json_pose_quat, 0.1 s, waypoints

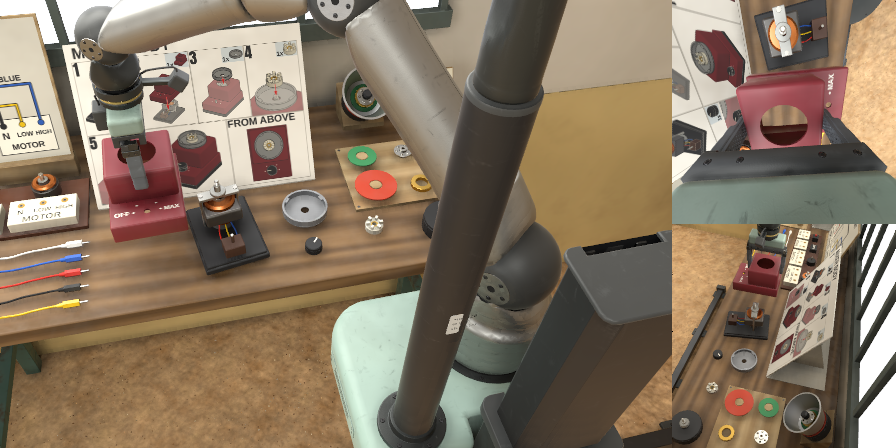R 424 461 192, 0 0 -100, -100 -3 0, 99. Camera -381 353 884, 64 -18 -74, -24 -97 3
{"arm": {"position": [0.424, 0.461, 0.192], "rotation": [0.002, -0.718, 0.696, 0.000], "gripper": 0.099}}

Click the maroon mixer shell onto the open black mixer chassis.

{"arm": {"position": [0.424, 0.379, 0.222], "rotation": [0.002, -0.756, 0.654, 0.001], "gripper": 0.089}}
